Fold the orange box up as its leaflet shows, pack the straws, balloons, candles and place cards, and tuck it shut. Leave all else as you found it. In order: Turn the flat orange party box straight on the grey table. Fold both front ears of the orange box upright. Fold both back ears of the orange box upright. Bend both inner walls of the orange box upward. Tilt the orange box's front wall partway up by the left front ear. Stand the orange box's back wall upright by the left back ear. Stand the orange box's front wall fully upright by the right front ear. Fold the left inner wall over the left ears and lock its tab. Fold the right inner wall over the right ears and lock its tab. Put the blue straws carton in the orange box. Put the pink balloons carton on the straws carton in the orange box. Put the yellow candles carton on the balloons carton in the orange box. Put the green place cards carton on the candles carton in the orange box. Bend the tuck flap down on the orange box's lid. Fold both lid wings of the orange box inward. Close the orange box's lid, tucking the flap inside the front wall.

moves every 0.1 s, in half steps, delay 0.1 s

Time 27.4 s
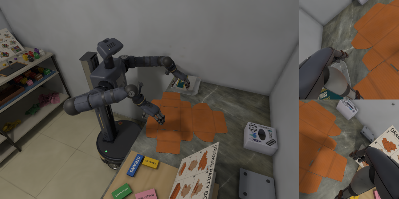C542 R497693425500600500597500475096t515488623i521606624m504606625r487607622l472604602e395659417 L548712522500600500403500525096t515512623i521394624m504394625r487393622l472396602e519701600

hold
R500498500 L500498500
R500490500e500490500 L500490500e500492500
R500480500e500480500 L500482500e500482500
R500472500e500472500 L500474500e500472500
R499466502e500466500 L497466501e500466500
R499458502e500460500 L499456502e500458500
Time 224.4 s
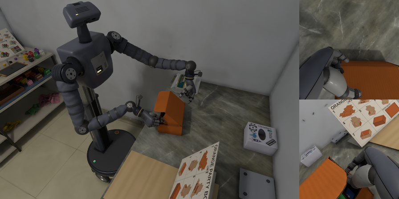C542 R512714440589541520522500403000t516538625i516554626m507544566r490542558l478540553e391709425 L552708475439561449433426492052t515499624i515408625m506456574r490460566l478461560e501672546

L487544451504510512500
L475542481503504505500
L478532501
L490514505
hold
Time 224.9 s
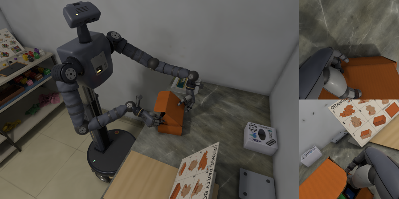C542 R512714440589541520522499403000t516538625i516554626m507544566r490542558l478540553e391709425 L548716469433558454437422494052t515499624i515408625m506456574r490460566l478461560e500672539

L500502500502500501500
hold
hold
hold
hold
Rt498504499i501496499 L498502506500496500500
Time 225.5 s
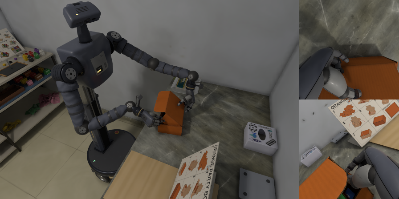C542 R512714440589541520522500403000t516538625i516554626m507544566r490542558l478540553e391709425 L548716469433558454438422493052t515499624i515408625m506456574r490460566l478461560e500672538

R500500500t499501500i500499500 L496504511500494500500
R500498500t500499500i500501500 L497502509500494500500
R497496501t500498500i499503500
R475494506t500497500i499504500
R449494506t500495500i499506500m500500501r500500501l500500501
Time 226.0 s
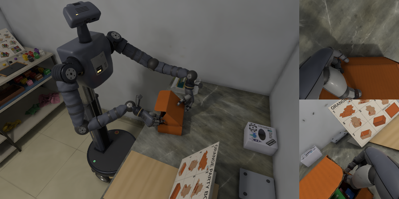C542 R510713440589541520523500403000t516535625i516557626m507544566r490542558l478540553e389709424 L548717470434558452438422491052t515499624i515408625m506456574r490460566l478461560e499674541

R439494479t500491499i499510499m500500502r500500502l500499503e444492471
R444490454500498500500m500501504r500501503l500499504e445480445
R462476451498488506500r500501503l501499504
R480460466494476513500t500499500m499500502r500500502
R496450488492470516500m499500502r500497504
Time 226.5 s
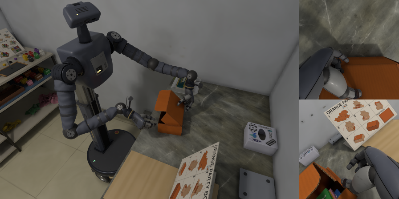C542 R498708432585545527531499405014t515527624i515567625m507545570r490543562l479539558e378703410 L547717470434558452438422491052t515499624i515408625m506456574r490460566l478461560e500674541

R503448505492470516500l500500502
R504448514492470516500m500500502r500498503
R504450518492470518500e537446441
R507452534492470518500e549452455
R512456553493472515500m500499501e560468478
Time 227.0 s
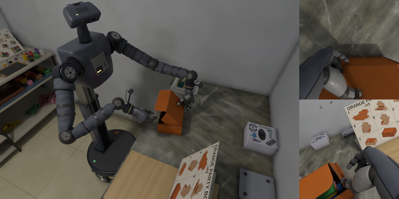C542 R498695437566560544556499417014t515527624i515567625m506545572r490540566l478539560e387690395 L547717470434558452438422491052t515499624i515408625m506456574r490460566l478461560e500674541

R516472577495482509500e568500512
R518490595497492503500m500499501e571526545
R518498603499498502500m500500501e569538564
R517502605m500500501e567536571
R518502603e565530575
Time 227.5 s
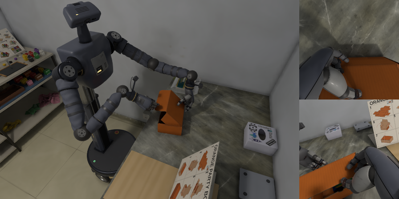C542 R503692462559564548563500423013t515527624i515567625m506544574r490540566l478539560e406695406 L547717470434558452438422491052t516499624i515408625m506456574r490460566l478461560e499674541

R517504594e556524572 Lt499500500
R512518559
R506532521501500498500 L497500501
R504538499503498492500 L496500499499500502500t498499500
R506540494504500489500
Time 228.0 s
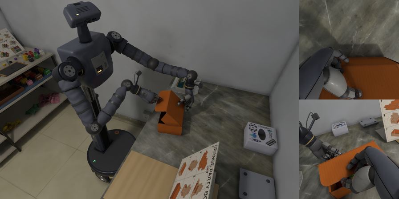C542 R506698475561563549563499423013t515527624i515567625m506544574r490540566l478539560e410700417 L547717470434557451439422491052t516499624i515408625m506456574r490460566l478461560e499674541

R511540493504500487500i500500501 L496500499
R514540496506500487500e473510497 L497500501501502498500
R516536495506500489500
R518530496504500489500 L497500501499500496500t499500500
R518528496504500489500 L497500501497500495500t500501500
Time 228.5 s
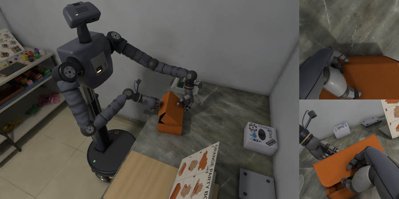C542 R510707474567553551563495423011t515527624i516564625m506544574r490540566l478539560e403703417 L546717470434558452437422491051t514498624i515408625m506456574r490460566l478461560e499675542

R518524498504498489500i499503500 L497502501498500493500t501501500
R513514498i499504501
R507506498i498505501
Ri498506501
R503502499i498506501
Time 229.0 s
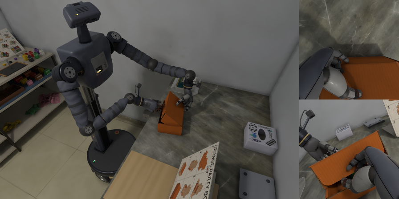C542 R512710474569549553564493423011t515527624i515564625m506544574r490540566l478539560e402704418 L546717470436560451435424492052t515500624i515407625m506456574r490460566l478461560e498677544

Ri499507501
R498508499 L498502499500500494500
R494520500500500500500i499507501 L494504500499500485500t499499500
R492526499i499507501 L491504501499502478500
R492526499i498507501 L491504501499502478500
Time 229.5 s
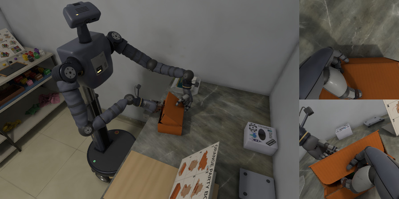C542 R511713474569549553564493423012t515527624i515566625m506544574r490540566l478539560e399705418 L545717471442565451428431493052t516499624i515407625m506456574r490460566l478461560e497680547

R494524498e489502501 L492506499498502480500
R494522498e490500499 L492508499498504480500
R492520499i499506500e487504500 L492508499499504478500
R489520501e484506503 L489508501501504477500
R482508483e477498488 L489510501501504477500t497499500
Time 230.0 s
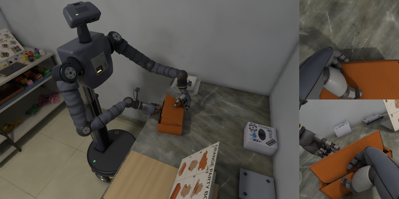C542 R508719475569549553564493423013t515527624i515567625m506544574r490540566l478539560e396706419 L544718471454575452416445496052t517499624i515407625m506456574r490460566l478461560e494685554

R469488454501500498500e465486461 L489514501500502475500t496500499
R467478428e459474440 L489514501499502472500t495500499
R478476416i500498500e466464433 L487512500501502473500
R488476411i501495500e471458435 L491510501501502473500t495499500
R490480410e471454437 L493512502497502472500
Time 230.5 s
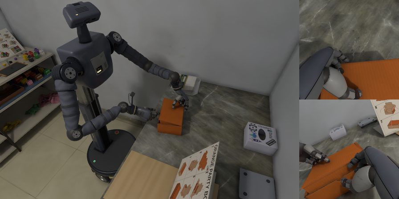C542 R501715456570548553564493423014t515527624i514570626m506544574r490540566l478539560e386699405 L542721471471583453406466498052t516499624i515407625m506456574r490460566l478461560e489690560

R492480411e471452442 L495514503496502475500t495500500
R490480410e470450445 L495512503498500482500
R490480410e469448449 L497506501498500489500
R490480410e470446452
R492484430 L504482501500500500500t496500500e511490504
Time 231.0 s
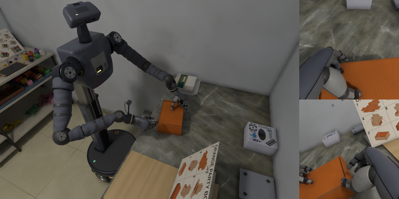C542 R499709432570548553564493423013t515527624i515567626m506544574r490540566l478539560e378685390 L542722471483585450402480499052t514499624i515407625m506456574r490460566l478461560e486693564

R496494467 L509444505503500505500
L514420522503500505500t501500501
R501500503 L509426549501500504500t503500501
L503440573t504500500
L501452585
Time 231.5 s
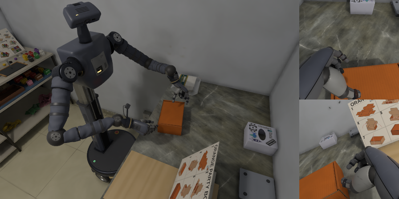C542 R499709427570548553564493423013t515527624i515567626m506544574r490540566l478539560e377682388 L544706480480585451403476498052t514499625i515407625m506456574r490460566l478461560e491686570

L500458589
L500462589
L500470568
L499486534
hold
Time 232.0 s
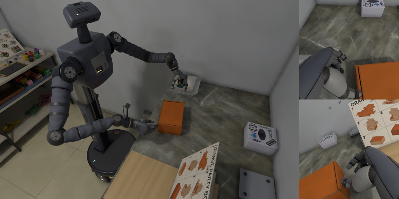C542 R499708428570548553564493423013t515527624i515567626m506544574r490540566l478539560e377682388 L543697499480585451403476498052t515499624i515407625m506456574r490460566l478461560e489682586

hold
hold
hold
R492486487t500495500i500504500
R482470471t500487500i500512500
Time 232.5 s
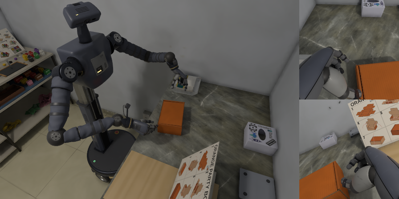C542 R498708427570548553564493423014t515527624i515568626m506544574r490540566l478539560e376681387 L543697499480585451403476499052t515499624i515407625m506456574r490460566l478461560e489682586

R479464463t500479500i500520500
R481466464t500479500i500520500
R481466464
R481468468 L500500500
R489478482
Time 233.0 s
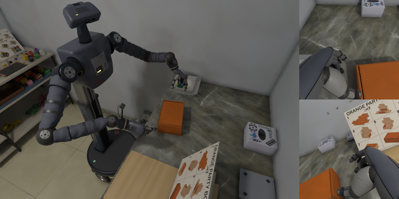C542 R493698417570548553564493423050t515502624i515591626m506544574r490540566l478539560e369670381 L543697499480585451403476499052t515499624i515407625m506456574r490460566l478461560e489682586

hold
hold
hold
hold
hold
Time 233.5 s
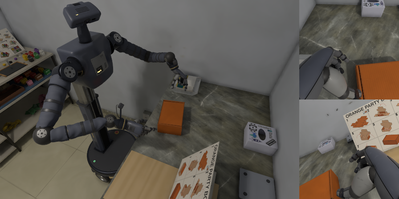C542 R492697416570548553564493423051t515501624i515591626m506544574r490540566l478539560e369669381 L543697499480585451403476499052t515499624i515407625m506456574r490460566l478461560e489682586

hold
hold
hold
hold
hold
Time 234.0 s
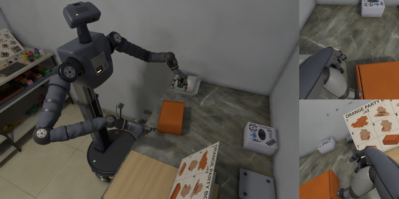C542 R492697416570548553564493423051t515501624i515591626m506544574r490540566l478539560e369669381 L543697499480585451403476499052t515499624i515407625m506456574r490460566l478461560e489682586

done
